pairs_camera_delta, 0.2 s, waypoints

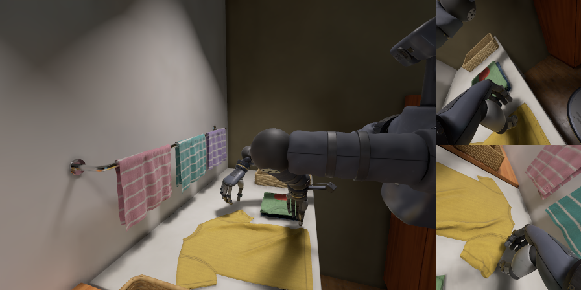R 74 246 987, 3 98 18, -81 12 -57, 31, tips 14 24 124, 21 70 125, 4 70 125, -12 71 122, -28 72 109. L 319 286 849, 2 98 17, -35 17 -92, 31, tips 15 -24 124, 21 -70 125, 4 -70 125, -12 -70 121, -28 -73 109. Base. Camera 492, -3 -98 -18

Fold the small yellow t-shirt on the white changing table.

R: position x=+6 y=+8 z=+3 grip=+2 thumb thumb_x=+1 thumb_y=-1 thumb_z=+0 index index_x=+0 index_y=+1 index_z=+0 middle middle_x=+0 middle_y=+1 middle_z=+0 ring ring_x=+0 ring_y=+1 ring_z=+0 little little_x=+0 little_y=+0 little_z=+0 | L: position x=-1 y=+5 z=-3 rotation rx=+0.0 ry=-0.5 rz=-0.1 grip=+2 thumb thumb_x=+0 thumb_y=+1 thumb_z=+0 index index_x=+0 index_y=-1 index_z=+0 middle middle_x=+0 middle_y=+0 middle_z=+0 ring ring_x=+0 ring_y=-1 ring_z=+0 little little_x=+0 little_y=-1 little_z=+0
